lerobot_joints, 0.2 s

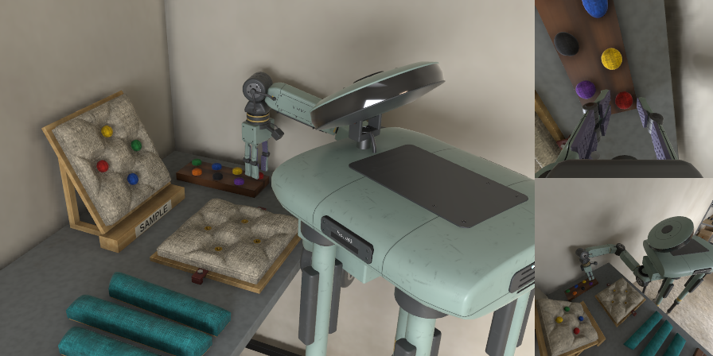R joints 66 108 -69 96 -68 108 -158, 684 -115 55, 0 0 -100, 26 -97 0, 43. Torso joints 482. Base. Camera -578 744 816, 72 -51 -46, -58 -82 0
{"j1.pos": 65.6, "j2.pos": 108.5, "j3.pos": -68.7, "j4.pos": 95.8, "j5.pos": -68.4, "j6.pos": 108.2, "j7.pos": -157.6, "grip.pos": 36, "t1.pos": 482.1, "forward.pos": 0.0, "left.pos": 0.0, "turn_left.pos": 0.0}

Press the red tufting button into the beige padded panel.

{"j1.pos": 65.8, "j2.pos": 107.9, "j3.pos": -69.1, "j4.pos": 96.6, "j5.pos": -68.8, "j6.pos": 107.6, "j7.pos": -157.3, "grip.pos": 36, "t1.pos": 482.2, "forward.pos": -0.1, "left.pos": -0.1, "turn_left.pos": 0.0}
